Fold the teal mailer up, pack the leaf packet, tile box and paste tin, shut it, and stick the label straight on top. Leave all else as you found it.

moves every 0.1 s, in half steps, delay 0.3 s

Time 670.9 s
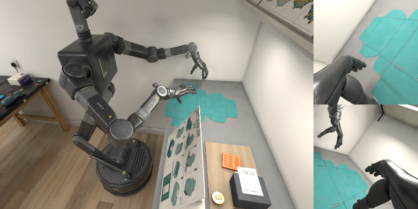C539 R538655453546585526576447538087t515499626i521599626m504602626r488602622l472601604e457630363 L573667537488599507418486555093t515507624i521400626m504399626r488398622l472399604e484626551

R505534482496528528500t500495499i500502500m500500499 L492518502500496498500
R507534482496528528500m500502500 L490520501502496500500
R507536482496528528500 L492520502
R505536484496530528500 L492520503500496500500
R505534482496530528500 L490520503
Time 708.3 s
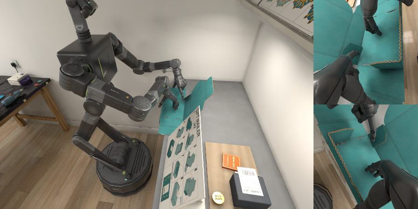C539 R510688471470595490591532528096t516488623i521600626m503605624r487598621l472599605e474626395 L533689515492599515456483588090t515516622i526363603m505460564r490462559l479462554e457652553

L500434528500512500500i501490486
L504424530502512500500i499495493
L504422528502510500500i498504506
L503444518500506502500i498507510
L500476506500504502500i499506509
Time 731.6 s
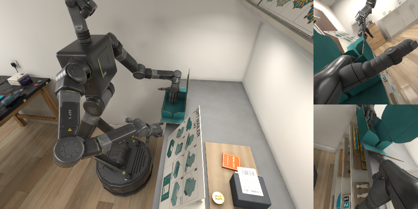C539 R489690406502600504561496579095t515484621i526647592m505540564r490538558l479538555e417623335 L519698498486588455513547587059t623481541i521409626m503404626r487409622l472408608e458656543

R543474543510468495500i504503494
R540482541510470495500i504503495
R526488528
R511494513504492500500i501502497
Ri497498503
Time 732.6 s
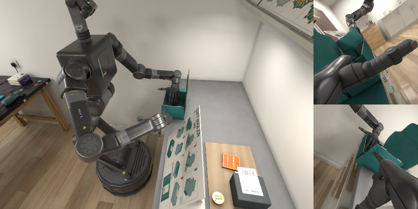C539 R501681417505598517529482594095t515484621i526647592m505540564r490538558l479538555e433627343 L519699498486588454513547587060t623481541i521409626m503404626r487409622l472408608e458656543

Ri507503496
Ri511510489
Ri511512486
Ri507511485
Ri500508487
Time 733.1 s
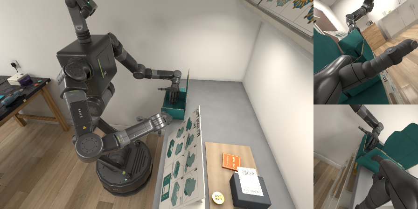C539 R501681417505598517529482594090t515484621i526638602m505540564r490538558l479538555e432627343 L519699498485588454513547587060t623481541i521409626m503404626r487409622l472408608e458656543

Ri492504495
Ri486496506
Ri485493510
Ri488489512
Ri496490511
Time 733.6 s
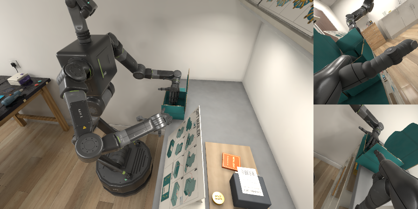C539 R501681417505598517529482594096t515484621i529651586m505540564r490538558l479538555e432627343 L519699498485588454513547587060t623481541i521409626m503404626r487409622l472408608e458656543

Ri507491510
Ri513498504
Ri514505496
Ri515511487
Ri511505492
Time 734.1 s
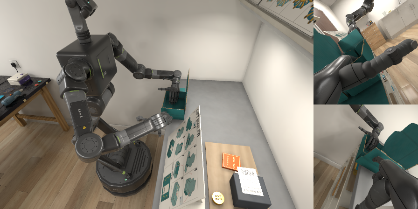C539 R501681417505598517529482594089t515484621i521635605m505540564r490538558l479538555e432627343 L519699498485588454513547587060t623481541i521409626m503404626r487409622l472408608e458656543

Ri503505493
Rt500506502i492500501m500499510r500498510l501497506
R511494511508498499500t500511503i485468524m499517548r499512547l501501533
R521486523516496495500t500515503i487452527m499545559r497549561l496528552e511510511
R528482532522494493500t500515501l492554542e515516517
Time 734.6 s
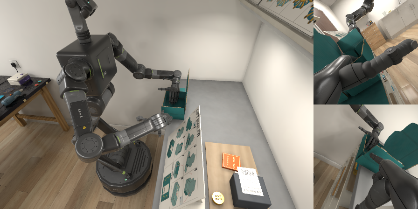C539 R501681417504598517529482594092t515484622i536642598m505540564r490537559l479537555e432627343 L519699498485588454513547587060t623481541i521409626m503404626r487409622l472408608e458656543

R530480536524494494500t500510500
R528482534524494494500i499490500
R528482534524494494500t500506500i500490500
R528482534522494493500t500509498i500501500
R528482536522494495500t500520497i500498501m500497499
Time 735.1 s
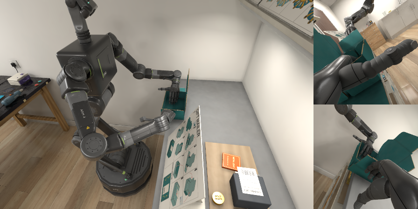C539 R506677424507594533524466591071t515503625i521594626m504583625r487584622l472584610e435630346 L519699498485588454513547587060t623481541i521409626m503404626r487409622l472408608e458656543

R522482537516496497500t502533493i500489500m500492498
R513484541t500494500i500496500m500503500
R509486543i500500499
R509488545m499509501
R509494545m499506501e521500515
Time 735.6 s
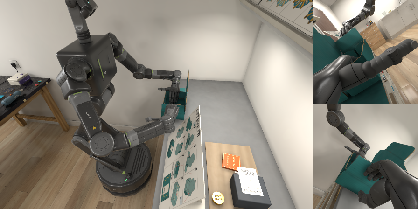C539 R512673434509587549518450585033t516531622i521582626m504577624r487585622l472587609e439637353 L519699498485588454513547587060t623481541i521409626m503404626r487409622l472408608e458656543

R509500545e521502517
R507508545e519506521
R507512545e516510525
R508522541m501503500e514514527
R508530535i500502500m501502500e510516527
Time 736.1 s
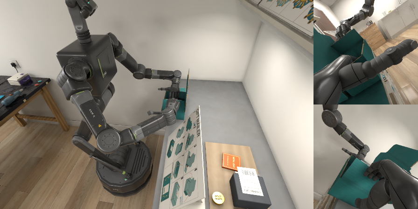C539 R514671444509587549518450585060t515509625i521583625m503585625r487585622l472587609e444638357 L519699498486588454513547587060t623481541i521409626m503404626r487409622l472408608e458657543

R504538528i500501500e506518524
R505540522e503518524
R503530512i500499500e501512516
Rm500500501
Rt500504500i500498500r500496500l500497500
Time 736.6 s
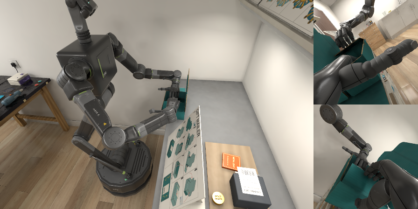C539 R516678453509586549518450585062t515509624i521585625m504586625r487585622l472587609e448641364 L519699498486588454513547587060t623481541i521409626m503404626r487409622l472408608e458657543

Rt500509500i500496500m500498500r500495500l500495500
hold
Rm500497499
R502502502496500500500i500497500
R504510502484500503500
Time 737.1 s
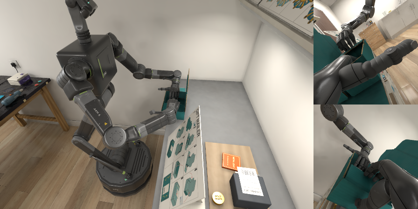C539 R516680454510587549518450585061t515509624i521583625m504587626r487581622l472583609e448643366 L519699498485588454513547587060t623481541i521409626m503404626r487409622l472408608e458656543

R504514502474500506500
R504516502470500506500t500505500i500497500
R502514502472500506500t500506500i500494500m500497500r500498500l500498500
R502510500476500506500r500497500l500497500
R502508500478500505500t500505499i500494499m500497500r500496500l500497500
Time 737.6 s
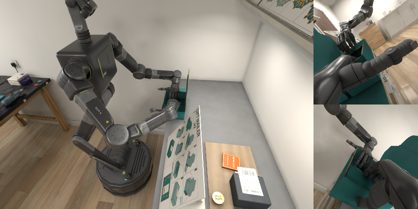C539 R516682454507592538519461590056t515513624i521583625m504585625r487580622l472582609e451639365 L519699498485588454513547587060t623481541i521409626m503404626r487409622l472408608e458656543

R502508500480500505500t500505499m500497500r500496500l500497500
R502506498482500503500i499494500m500497500r500498499l500497500
Rt500505500r500498499
Ri500494500m500497500l500498500
Rt500504500l500498500
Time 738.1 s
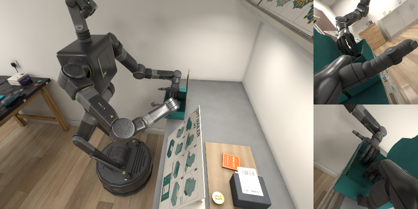C539 R516685453503598518520481596047t515518624i521578625m504580625r487577622l472578609e458633367 L519699498485588454513547587060t623481541i521409626m503404626r487409622l472408608e458657543

Rt500505499i500494499m500497500
Ri499494499l500498500
R500502498498500502500
R500502498492500503500t500505500m500498500
R500504500486500503500i500494500m500498500
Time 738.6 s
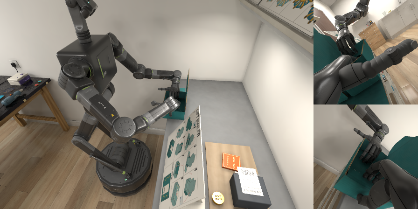C539 R516685453503599516520484597042t515520624i521576625m504578625r487575621l472575609e459632367 L519699498485588454513547587060t623481541i521409626m503404626r487409622l472408608e458657543

R502504498482500503500m500497500l501499500
R500506498480500505500t500504499i500494499l501498500
R500506496482500505500t500504499i500494499m500497499l500498500
R500504496484500503500t500504499i500494499l500498500
R500502496490500503500t500503500
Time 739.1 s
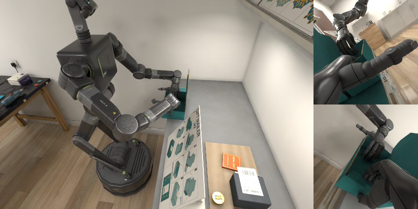C539 R516686452500600504521496598036t515523624i521573625m504575625r487575621l473572609e462629369 L519699498486588454513547587060t623481541i521409626m503404626r487409622l472408608e458657543

R500502496494500502500m500499500
Rt499501500l500499500e504492498
R500500498i500495499m500498500
Rt500503500i500496500l500499500
Rl500499500
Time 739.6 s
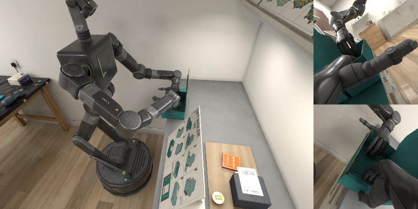C539 R516687451498600495521505598031t515526623i521572625m504573624r487575621l473571609e465627371 L519699498486588454513547587060t623481541i521409626m503403626r487409622l472408608e458657543

R500500498498500500500l500499500
R500502498492500501500t500504499i500495499m500498500l500498500
R500502496488500503500t500504499i500494499m500497500
R500502494488500503500i500494499
R500502494490500503500t500504499i500494499m500497500l500499500
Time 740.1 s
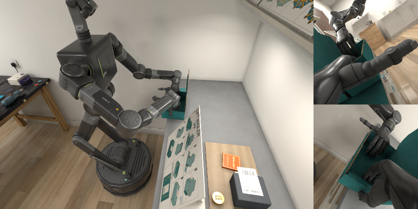C539 R516687451498600494521506598029t515528624i521571625m504572625r487575621l472569609e465626371 L519699498486588454513547587060t623481541i521409626m503404626r487409622l472408608e458657543

R500500494490500501500i500494499
R498500494492500501500t500504500l500499500
Rl500499500
hold
Rm500497499
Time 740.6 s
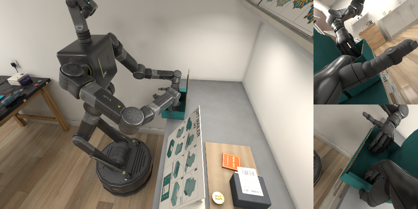C539 R516687450496599485521516597023t515532623i521569625m504570625r487575621l472567609e468624374 L519699498486588454513547587060t623481541i521409626m503403626r487409622l472408608e458657543

Ri499493499
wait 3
Rt501504498m500496499
Rt501505498i500492498r500499500
Rt501506498i500491498
hold
Rt501509498i500489498m500494499r500499500l500498500
Rt501510497i500489497
Rt501511497i500488497r500498500
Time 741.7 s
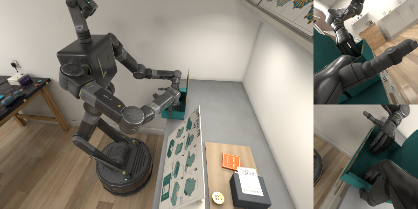C539 R516687450496599484520517596022t515533623i521569626m504570625r487575621l472566609e468624374 L519699498486588454513547587060t623481541i521409626m503403626r487409622l472408608e458657543

Rt501512496m500494498
Rt501513496i499488497
Rt501514495i499487496m500493498r500498500
Rt502515495
Rt502516494i500486496r500498500
Rt502517494m500492498r500498500
Rt502518493i499485496r500498500
Rt502519492r500498500
Rt502520492i499484495m500491497r500498500
Rt502521492i500483495r500498500
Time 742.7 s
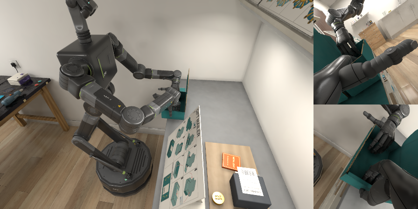C539 R516687450496599484520517596020t515534623i521567625m504569625r488569621l472565609e468624374 L519699498486588454513547587060t623481541i521409626m503403626r487409622l472408608e458657543

Rt503522491i500483494r500497500
Rt503524490i500481494m500489497l500499500
Rt503525489r500497499l500498500
Rt503526489i499481494r500497499
Rt503527488i498481494m500490497r500497499
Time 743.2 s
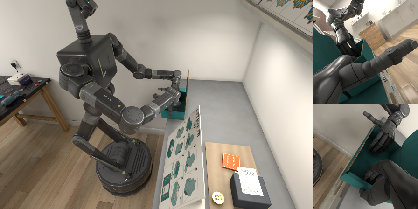C539 R516687450496599484520516597018t515534623i521567625m504569625r487567621l472564609e468624374 L519699498486588454513547587060t623481541i521409626m503403626r487409622l472408608e458657543

Rt503527488i499482494l501499500
Rt503527487i499482493m500492497r500498500l501498500
R502498506500498500500t504526487i499483493m500493497l500497500
Rt504527486i499482493m501492497r500498500
Rt504528485i500481492r500498500
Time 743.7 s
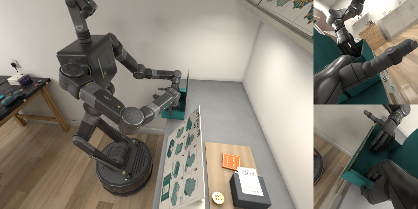C539 R515687449496599483521517596005t515540621i521560624m504561624r487563620l472562609e468624373 L519699498486588454513547587060t623481541i521409626m503404626r487409622l472408608e458657543

Rt504530484i500480492m501492497r500498500l500499500
Rt504531483m500491497r500498500
hold
Rt504533481i498479490r501497499l500499500
hold
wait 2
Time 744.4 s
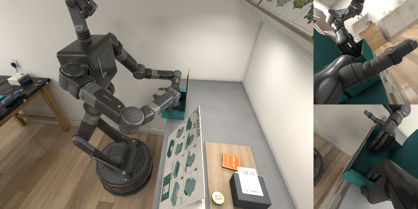C539 R515687449496598483520517596004t516540622i522559625m504560624r487561621l472559609e468624374 L519699498486588454513547587060t623481541i521409626m503404626r487409622l472408608e458657543

hold
Rt503532483i492482492m500494497
Rt501526488i492485494m500496498r500499500
R498502504t501522490i492487494m500497498r499500500
R500504504t501519492i495489495
R502508504t502516493i498490496m500497499
R502510504t503515494i499491497m500498499
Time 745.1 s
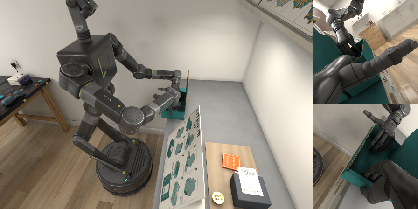C539 R516687449496598483520517596004t516539622i525558625m504559624r488560620l472559609e468624374 L519699498486588454513547587060t623481541i521409626m503404626r487409622l472408608e458657543

R502512502t502514495i499492497m501499500r501500500
R502512502t502513496i499493498
Rr500500501
R502510502i499494498r500501501
hold
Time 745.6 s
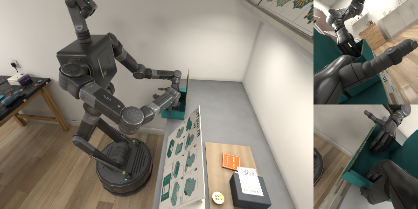C539 R515688449496599483520517596006t515538622i521558624m504559624r488560620l472559609e468624374 L518699498485588454513547587060t623481541i521409626m503404626r487409622l472408608e458657543

Rm499500500r500499500
Ri500495499
Rt501507498i500498499m500501500
Rt500499500i500499500m501500500r500501500
Ri500501500m501501500r500502500l500501500
Rt500499500i500502500m500502500r500503500l500502500
Rt500499500i500502500m500503500r500503500l500503500
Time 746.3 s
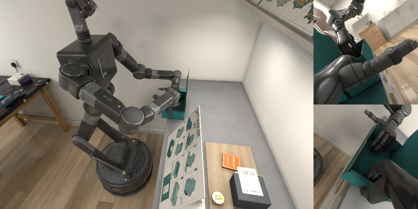C539 R515688449496598483520517596007t515537623i521558624m504560624r488560621l472559609e468624374 L519699498485588454513547587060t623481541i521409626m503404626r487409622l472408608e458657543

Rt500498500i500503500m500503500r500504500l500504500
Rt500491500i500507500m500506500r500506500l500508500
Ri500507501m499505501l500509500
Rt500493501i500506501m499504501l500507500
hold
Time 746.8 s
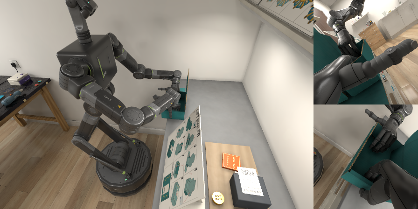C539 R515689449496598483520517596017t514532623i521562624m505564624r488566621l472564609e468625374 L519699498485588454513547587060t623481541i521409626m503404626r487409622l472408608e458657543

Rr500501500
Rt501500500
R502486498
R502466498
R504448498
R504442500
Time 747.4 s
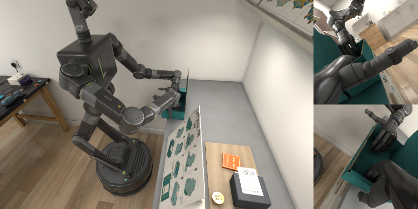C539 R515689449496598483520517596028t515525624i521568625m504568625r488569621l472571609e468625374 L519699498485588454513547587060t623481541i521409626m503404626r487409622l472408608e458657543

R504444496504500500500
R505452490508500498500
R503464478516500497500
R502478470526500496500
R502492470524500496500
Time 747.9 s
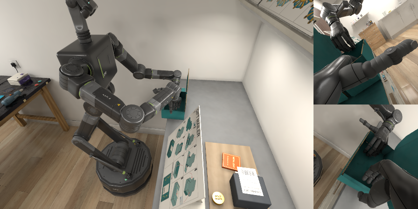C539 R516677449496599485520515597028t515525624i521568625m504568625r488569621l472571609e469620372 L519699498485588454513547587060t623481541i521409626m503403626r487409622l472408608e458657543

R503498482514500497500
hold
hold
hold
R500512500
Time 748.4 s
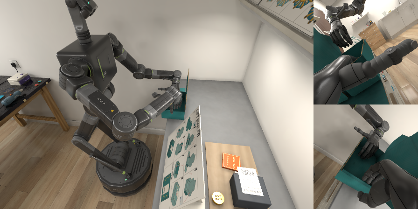C539 R517673444500600501520499598028t515525624i521568625m504568625r488569621l472571609e463622364 L519699498485588454513547587060t623481541i521409626m503404626r487409622l472408608e458657543

R500522500e500502502
R500522500
R500512500
R500514498m500502501
R500516496
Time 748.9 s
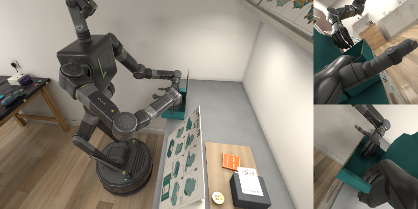C539 R517675445500600501520500598028t515525624i521568625m504568624r488569621l472571609e463622364 L519699498485588454513547587060t623481541i521409626m503403626r487409622l472408608e458657543

R498520494i500501500m500503503
R498522494m500504503
R499526492m500505504
R499530492
R497532490m499507505
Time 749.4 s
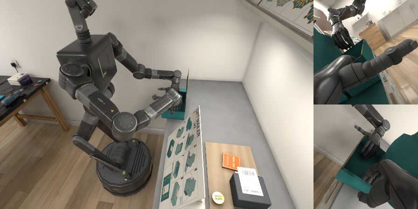C539 R517676445501600502520498598027t515525624i521569625m504566623r488569621l472571609e463623364 L518699498485588454513547587060t623481541i521409626m503403626r487409622l472408608e458656543

R497536490m499508506
hold
Rm499510507
hold
Rm499512508
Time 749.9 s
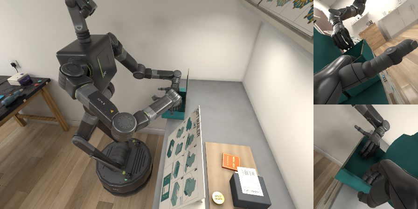C539 R517677445502600503520497598027t515525624i521569625m504565622r488569621l472571609e462623364 L518699498485588454513547587060t623481541i521409626m502403626r487409622l472408608e458656543

Rm499513508
R499530488m499514508
R499522490
R498514492
R498506496m498514507
R500492498
R500470500
R502462502m500503500
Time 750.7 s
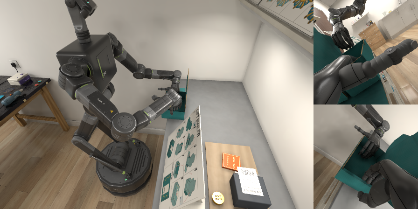C539 R517676445501600502520497598028t515525624i521569625m504567625r488569621l472571609e462623364 L518699498485588454513547587060t623481541i521409626m502404626r487409622l472408608e458656543

R502472500m501492496
Rm501491496
Rm501494497
hold
Rt500489500i500509500m500495499r500493500l500493500
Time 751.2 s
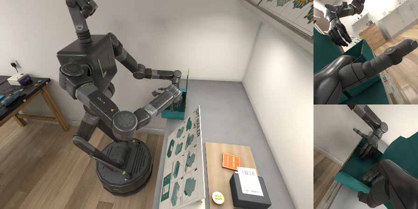C539 R517670445500600500520500598032t515525624i521569625m503575629r488569621l472571609e463620363 L519699498485588454513547587060t623481541i521409626m503403626r487409622l472408608e458657543

Rt500474500i500518501m500485495r500483494l501484497
Rt501472501i500519501m501483493r500484494l502485497
Rt501478500i501519499m501484492r501484492l504486495
Rt500482496i502519497m501485490r502486491l505487494
Ri503518495m501486489r502486490l505488493
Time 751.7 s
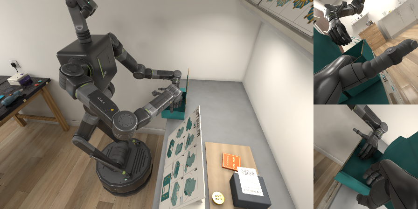C539 R517670444500600500520500598043t515514625i521579626m504563624r488561620l472563609e463620363 L519699498485588454513547587060t623481541i521409626m503403626r487409622l472408608e458656543

Ri502518494m501487488r501488489l505489492
Ri502518492m500489487r501489488l504489491
Ri501516492m500490487r502490488l504490490
Ri501514492m500492488r502491487l505491490
Ri501512491m500496490r501493488l505493490
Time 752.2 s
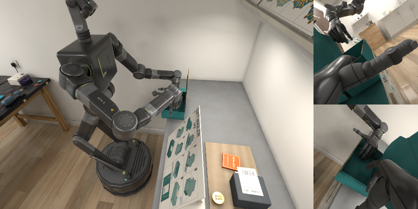C539 R517670444500600500520500598074t515485622i524610621m506538608r490537604l479541599e463620363 L519699498485588454513547587060t623481541i521409626m503403626r487409622l472408608e458656543

Ri501509492m500499492r500496490l504496492
Ri501508493m500500494r500499493l503498494
Ri501510490m500501494r500501494l503500495
R495494488496508502500i501508491m500501494r499501495l503500495
R482482463490522505500m500502495r499502495l503501495
